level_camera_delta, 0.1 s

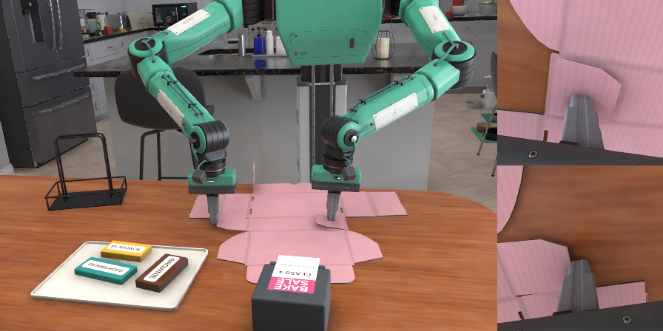R -109 524 1102, -2 100 -1, -100 -2 6, 0. L 178 522 1086, -9 100 1, -99 -9 7, 0. Base. Camera 542, -2 33 94, 100 5 0

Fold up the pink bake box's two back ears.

R512481499500499498500 L498506501500500501500 B500500500
